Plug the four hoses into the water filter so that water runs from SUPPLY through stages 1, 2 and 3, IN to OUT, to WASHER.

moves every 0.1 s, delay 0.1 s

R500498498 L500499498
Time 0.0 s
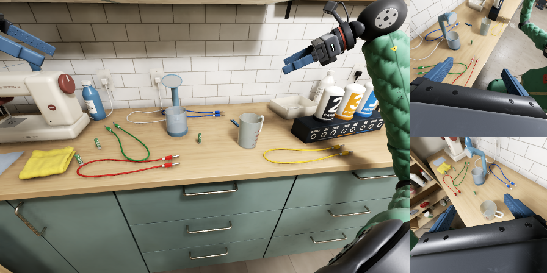C534 R562530393423555532538499593110e659603329 L420516350569563536546501411110e320556250 E471533

B498496500
B494487502
B489475504
B484465505
B480456506
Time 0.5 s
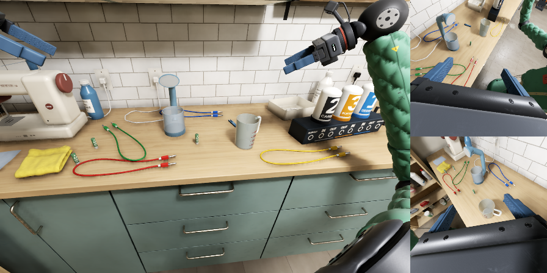C534 R563530393423555532538499593110e658604329 L421516350569562536546500411110e320556251 E471533

B478452506
B478452506
B481457506
B484464505
B489476503
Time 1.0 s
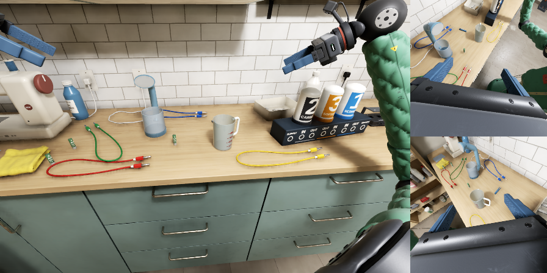C534 R562530393422554532538500593110e655603329 L420516350569563536546501411110e316556251 E471533

B495488501
hold
hold
R500499499
L504497498
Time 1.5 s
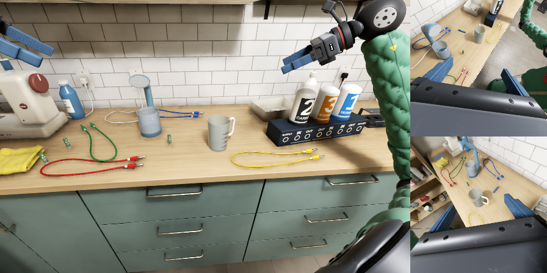C534 R561530393423555532538499593110e659602329 L419517350569562536546500411110e320557250 E471533

hold
hold
hold
hold
L499498498
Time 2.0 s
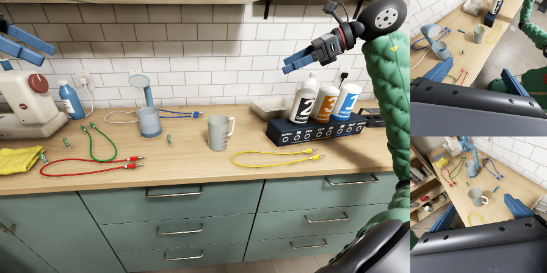C534 R562530393423555532538500593110e658603329 L420516350569563536546501411110e319556250 E471533

R500495498e500496500 L501495498e502498504
R501491499e500492500 L501491498e502494504
R501486498e501486500 L500487498e501490503
R500483498e501483500 L499484498e501487503
R499479498e501478500 L499479498e501482504
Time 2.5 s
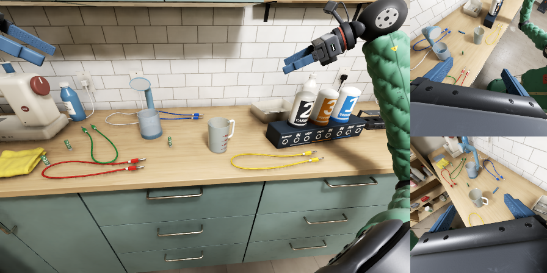C534 R562530393423555532538499593110e658604329 L420516350569563536546501411110e320557250 E471533

R499475498e501475501 L499475498e502479505
R499472498e502472502 L500472498e502477506
R500474498e501474501 L500475498e502479505
R500476498e501476500 L500477498e502480504
R500477498e500477500 L499478498e501481504
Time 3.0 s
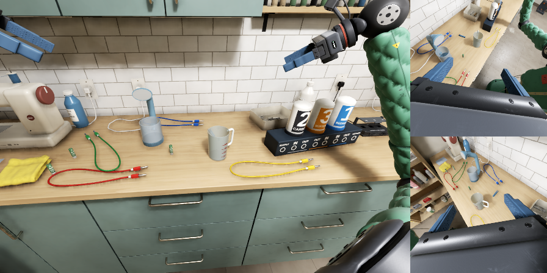C534 R562529393423555532538500593110e659603330 L420515350569563536546501411110e320556251 E471533

R499475498e501475501 L499476498e502479504
R499476498e501476500 L499477498e502480504
R499477498e501477500 L499477498e502480504
R500478498e500478500 L500478498e502481504
R500477498e501477500 L500478498e502480504
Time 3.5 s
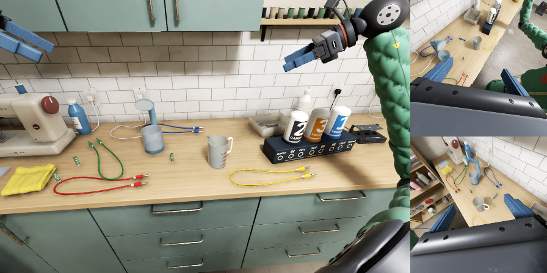C534 R562529393423555532538499593110e659603330 L420514350569563536546501411110e320556251 E471533

R500477498e501476500 L500477498e502480504
R499478498e501478500 L499478498e501481504
R499478498e500478500 L499479498e502482504
R499476498e500476500 L499477498e502480504
R500475498e501474500 L499475498e502478504
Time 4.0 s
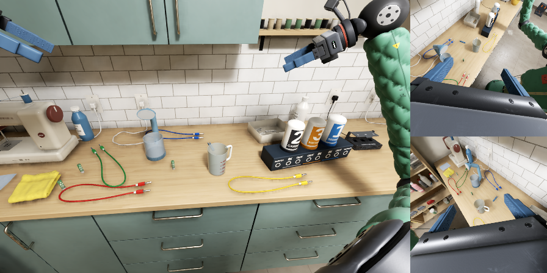C534 R562529393423555532538499593110e659603329 L420515350569563536546501411110e320557251 E471533

R500476498e501476500 L500476498e502479504
R500476498e501476501 L500477498e502480504
R499477498e501476501 L500477498e502481504
R499478498e501477500 L499479498e502482504
R499477498e500477500 L499478498e502481504
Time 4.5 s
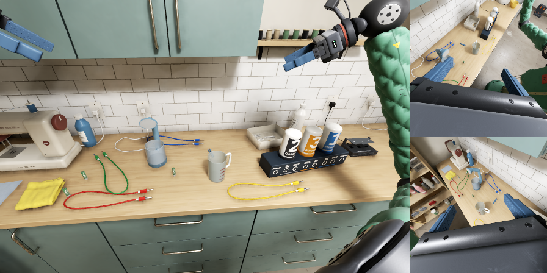C534 R562528393423555532538499593110e659603329 L420514350569563536546501411110e320556250 E471533

R500474498e501474500 L499475498e502478504
R500475498e501475500 L499475497e502478504
R500476497e501476500 L500476497e502479504
R499476498e501475501 L500476498e502479505
R499478498e501477500 L500478498e502481505
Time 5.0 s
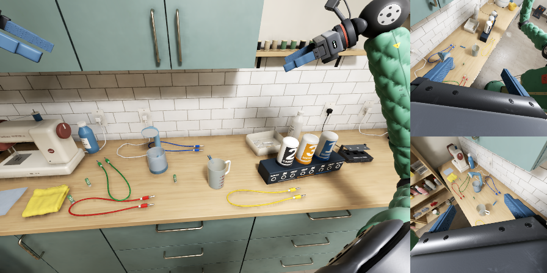C534 R562529393423555532538499593110e659603329 L420514350569563536546501411110e320556250 E471533

R499478498e501477500 L499478498e502481504
R500478498e500478500 L499479498e502482504
R500477498e500477500 L499478498e502481504
R500478497e500477499 L500479498e501480504
R499481497e500481499 L500482497e501482502
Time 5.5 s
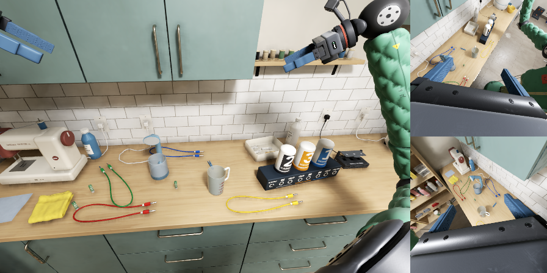C534 R562529393423555532538499593110e659602329 L420515350569563536546501411110e320555250 E471533

R499486498e500485500 L499486497e501488503
R499490498e501489500 L499490498e502493505
hold
hold
hold
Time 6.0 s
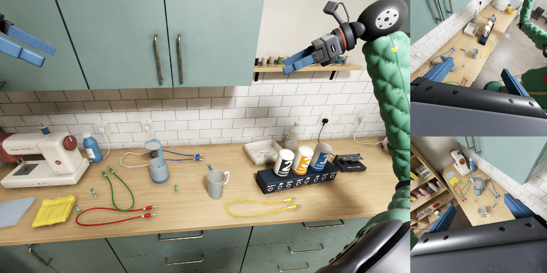C534 R562530393423555532538499593110e659604329 L420516350569563536546501411110e320556250 E471533

hold
hold
E501500
E514502
E541505
E575509
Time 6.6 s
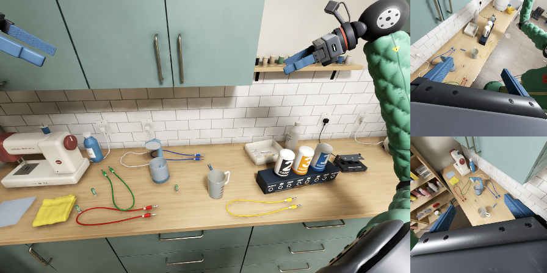C534 R564530392423555533539499592110e659604327 L421516351569563535545501411110e320556251 E472534

E601512
E611513
E600512
E571508
hold
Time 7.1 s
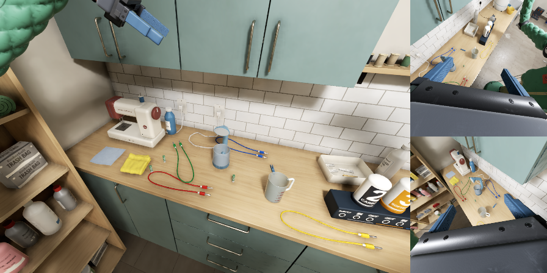C537 R630529347446555564576499565110e687602247 L484515374578563501500501400110e349555330 E498537

hold
hold
hold
hold
hold
R488510506499501499460 L499514508500495501460
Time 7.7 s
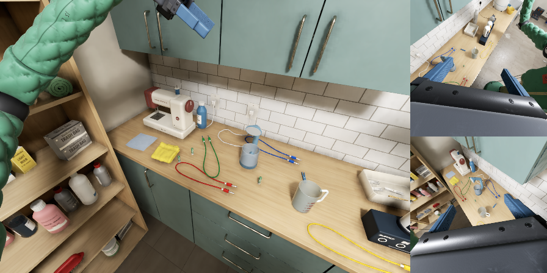C538 R645529329455555571584499554110e688602221 L504515375577563490487501401110e365555350 E506538

R476523513498501499460 L500530519500489501460
R467534519498501499460 L501543527500485502460
R465536521498501498460 L501547530500483502460
R464538522498502498462 L501549532500482502466
R465537521498502499500 L501547530500482502500
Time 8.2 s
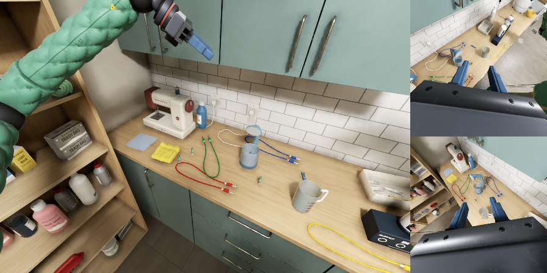C538 R632544338458558569585499553039e687604220 L506534387576565507509500400035e361560347 E506538

R465538520498502499500 L501547530500482502500
R466537520498501499500 L501548529500482502500
R465538521498501499500 L501548530500482502500e503512501
R465537521498501499500 L500548530499482502500
R464537521498501498500e513456509 L499548530499482502500
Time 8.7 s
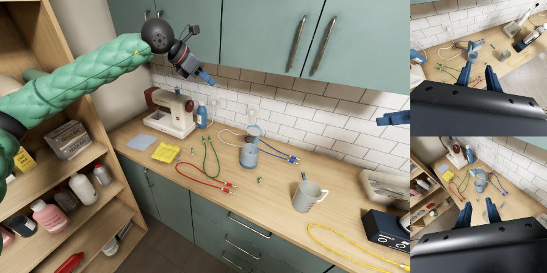C538 R615564350461562568586500550032e689600220 L507559403567568529540500408032e359566346 E506538

R466535520498501499500e514449512 L498547528499483502500
R471531517498502499500e510460518 L498540524500485502500
R478525513e500500525 L498531518500488502500
R480521511499501499500e491531534 L498527516499489501500
R478525513499501499500e485547540 L497532518499488501500
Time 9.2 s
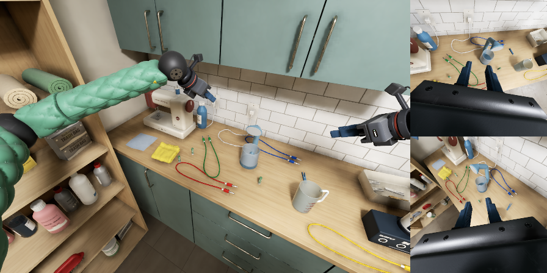C538 R600581359463565567588500548032e693585226 L507581416555571544562500422032e363573347 E506538

R472531517498501499500e480551546 L495540522499485501500
R467536521497502498500 L494547526499483502500
R464537523497502498500 L493549527498482502500
R464538523497502498500 L492551527498481501500
R466538521496503498500 L492549527498481501500
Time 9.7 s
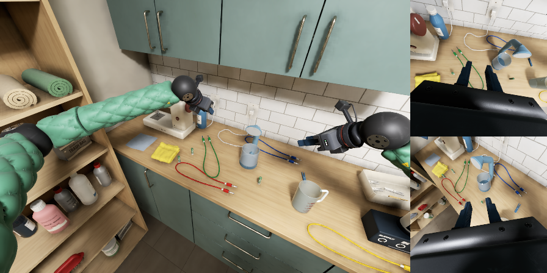C538 R586597369466568565589500546032e683608247 L505601428541573554580500440032e368582349 E506538

R466537520496503498500 L493548526498482501500e524522508
R465537519497502498500e471529537 L494547526499482501500e525521508
R465539520497502498500e471527535 L493548527498481501500
R466537520497502499500 L494547527498482501500
R465538520497502499500 L494547528498482501500
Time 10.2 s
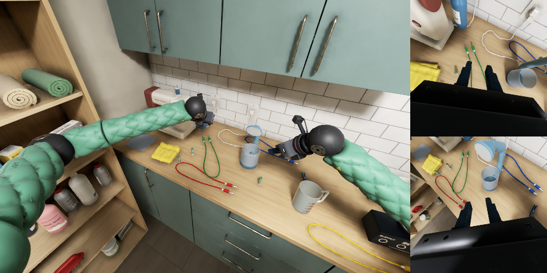C538 R567620381472574561591500542032e669626265 L502630444518576562596500472032e379594351 E506538

R464537520498502499500 L495546528498482500500
R463538519498502498500 L495547528498482500500
R464538519497502498500 L495547528498483500500
R464537519497502499500 L495546528498484500500e540518507
R464538519497502499500 L495545527499486500500e540516507
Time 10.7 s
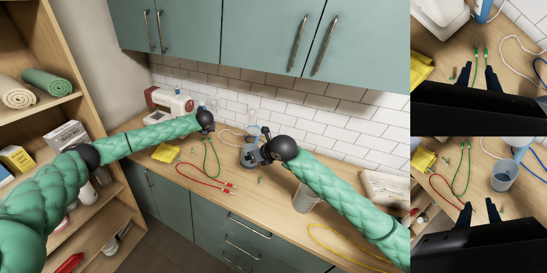C538 R551639391475577559592500539032e651640278 L500653457500579562600500500032e394606353 E506538

R465537519497502499500 L495540523499490500500
R464537519497502499500 L496535518500493500500
R466534518498502499500 L497525513500496500500
R471530515498501499500 L498515508
R479521510498501499500 L499507503
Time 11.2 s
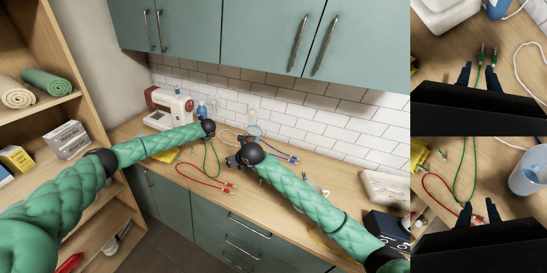C538 R532661402479581555593500536032e632651287 L499675469489580559598500518032e408612354 E506538

R489509504
L499499499
hold
L500498499
hold
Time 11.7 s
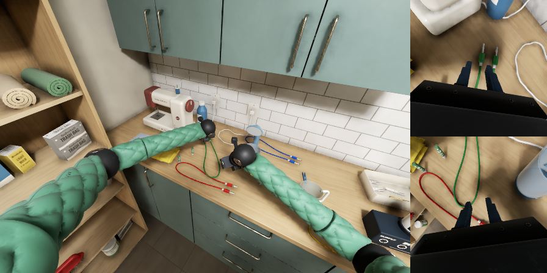C538 R528665404480582554594500535032e627653290 L498676470489580559598500518032e409613354 E506538

L500498499
R500497499 L500497498
R500497498
hold
hold
hold
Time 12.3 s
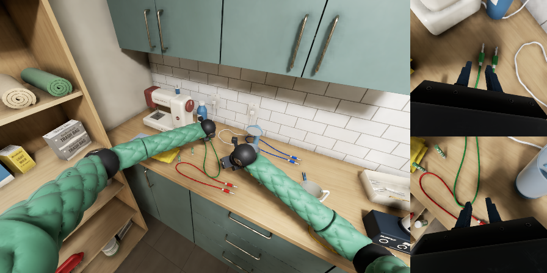C538 R528665404480582553594500535032e627653290 L498676470489580559598500518032e409613354 E506538

L500500501501500500496
L501501503501499500500
L502504505501499500500
L502504506502499500500
L502504505
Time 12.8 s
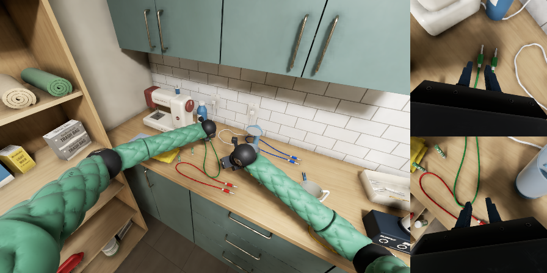C538 R528665404480582553594500535032e627653290 L499677472489579560598500519028e411614355 E506538

L501502504502500500500
L500501502
hold
L500498499
hold
hold
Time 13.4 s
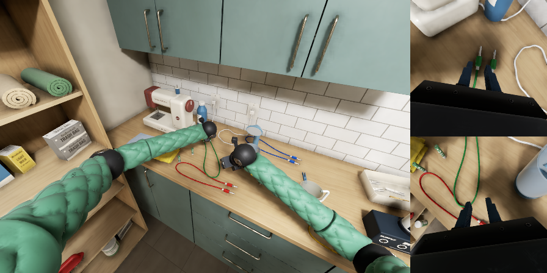C538 R528665404480582553594500535032e627653290 L500679474488578562598500519028e413614355 E506538

L500495498499499500500
L501494498497499500500
L499501506
L496511513498500500500
L497517513
L499517507
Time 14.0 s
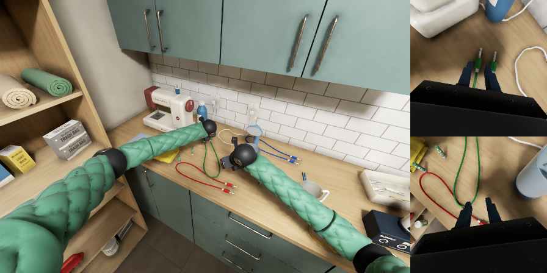C538 R528664404480582554594500535032e627653290 L499680477488580559598500520028e416614356 E506538

L498515502
L498510500
L500505499
hold
hold
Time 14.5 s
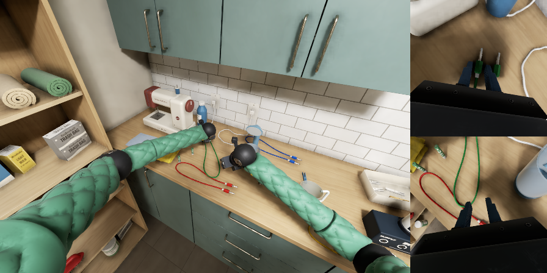C538 R528664404480582554594500535032e627653290 L499687479488580559598500520028e420616355 E506538

hold
L499502499500500500472
hold
hold
hold
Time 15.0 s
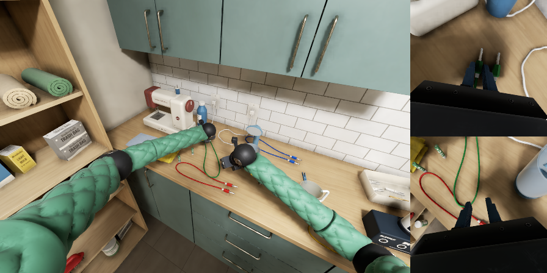C538 R528665404480582553594500535032e627653291 L499687479488580559598500520014e420616356 E506538

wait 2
R495499517501501500500 L496485497
R489500535501503500500 L492468493
R484500547501504500500 L480457486
R483500551501505500500 L468460478
R482501553501505500500 L461459477
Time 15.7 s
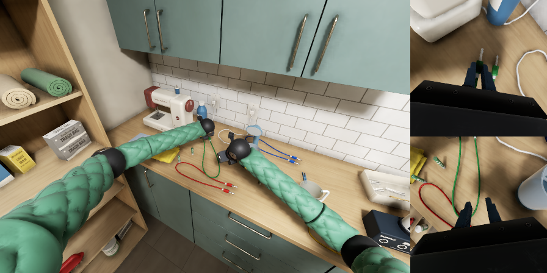C538 R524665416481582555595500532032e619652297 L495677476488580559598500520013e411613355 E506538

R481502554501505500500 L461457478
R482503554502505500500 L465455477e462482493
R484502554502505500500 L470457475
R486500555502505500500e466470543 L475459475
R488497555502505500500e470463545 L480466476
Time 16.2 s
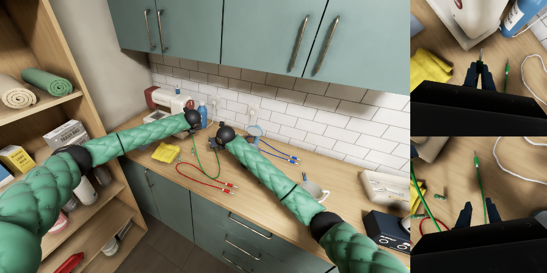C538 R516668444486581557597500524032e601647315 L478656464488579560598500520013e387605350 E506538

R492500550501504500500e474461541 L488477484
R493507543501503500500e469469533 L494487492
R497513533e470480523
R498517521 L501497498
R500510509
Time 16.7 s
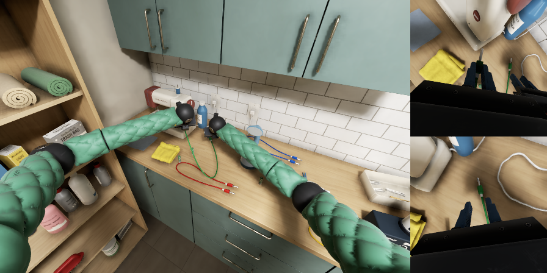C538 R511670467490580559598499518032e590631331 L472647458488580559598500520013e379601346 E506538

R501502501
hold
hold
hold
hold
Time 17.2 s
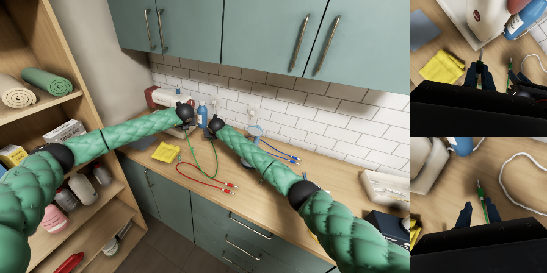C538 R511674471490580559598499518032e588631332 L472646457488580559598500520013e378601346 E506538

R501498500
L502498499
L502498499
hold
hold
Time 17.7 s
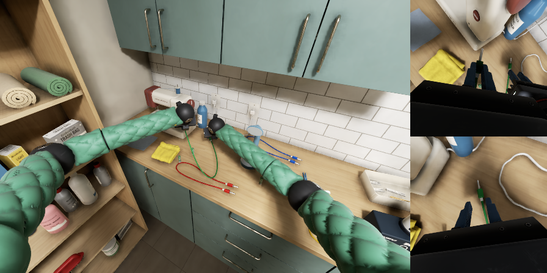C538 R511674471490580559598499518032e587631332 L472647458488580559598500520013e379601346 E506538

R501498498
R501500501
R501505506500500501500
R500511513
R501516518500499501500
R501518517
